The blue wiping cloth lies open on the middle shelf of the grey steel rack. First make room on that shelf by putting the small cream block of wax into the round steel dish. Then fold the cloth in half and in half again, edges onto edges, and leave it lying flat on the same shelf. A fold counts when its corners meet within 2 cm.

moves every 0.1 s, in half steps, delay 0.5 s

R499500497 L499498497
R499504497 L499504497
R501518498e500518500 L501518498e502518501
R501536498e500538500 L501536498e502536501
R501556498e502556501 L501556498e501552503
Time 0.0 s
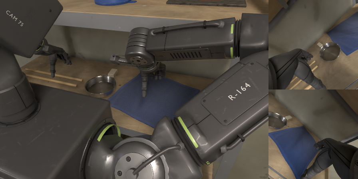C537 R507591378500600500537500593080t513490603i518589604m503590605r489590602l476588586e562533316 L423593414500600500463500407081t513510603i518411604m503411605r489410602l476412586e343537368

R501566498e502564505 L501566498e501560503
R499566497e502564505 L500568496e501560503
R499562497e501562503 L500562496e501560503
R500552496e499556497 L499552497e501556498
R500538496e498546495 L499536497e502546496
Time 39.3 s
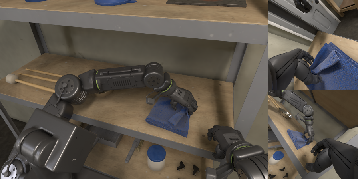C537 R549613333500593537502463593032t513517604i517562605m504561605r490562602l477563592e562638249 L540629386518594530410503544050t512492604i517429605m503430605r489432602l477430592e439600386

hold
L496500498499500497500
L495502498498500495500
L492504499495500491500
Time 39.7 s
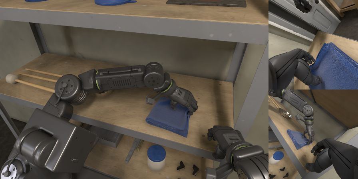C537 R549613333500593537502463593032t513517604i517562605m504561605r490562602l477563592e562638249 L540629386518594530410503544048t512491604i518430606m503430605r489430602l477428592e439600386

L491504500494500489500
L490502502493500486500
L490502502493500486500
L488500501494500489500
L489500500494500489500
L492498492496500489500
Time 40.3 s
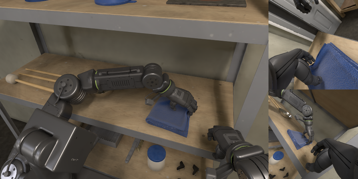C537 R549613333500593537502463593032t513517604i517562605m504561605r490562602l477563592e562638249 L540630386521594528410507544048t512491604i518430606m503430605r489430602l477428592e437601388

L496498485496500489500
L504496471496500489500
L510496457494500489500
L516494444494500489500
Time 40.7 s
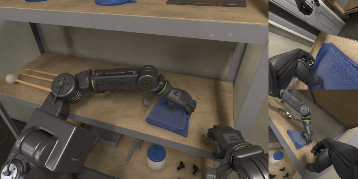C537 R549613333500593537502463593032t513517604i517562605m504561605r490562602l477563592e562638249 L539630386528593525411515543048t512491604i518430606m503430605r489430602l477428592e433602391

L520492435494500489500e512480479
L521490428494500489500
L520484430494500489500
L513460447e516490483
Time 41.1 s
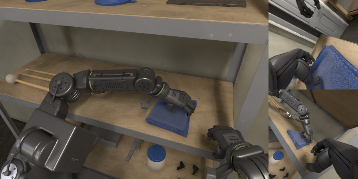C537 R549613333500593537502463593032t513517604i517562605m504561605r490562602l477563592e562638249 L539630383533592522412521543048t512491604i518430606m503430605r489430602l477428592e432601392

L501436472497500497500
L471422500495492507500
L441424520493486516500
L413436534489478524500
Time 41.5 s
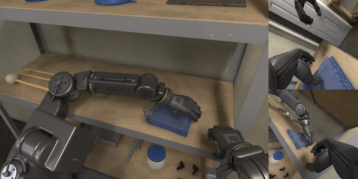C537 R549613333500593537502463593032t513517604i517562605m504561605r490562602l477563592e562638249 L543628372538590520413527542048t512491604i518430606m503430605r489430602l477428592e433598388

L397452540489474530500e440462497
L391462544488472532500e436464496
L388468545487472534500e437468494
L396472542488474532500e445474495
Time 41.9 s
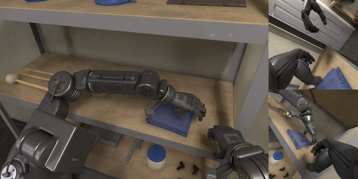C537 R549613333500593537502463593032t513517604i517562605m504561605r490562602l477563592e562638249 L541618370536591519412527538048t512491604i518430606m503430605r489430602l477428592e433596387

L407476538490476528500e452478494
L425480530492480523500e463480490
L442486522493484516500e472484490
L463490514495490511500e484488493
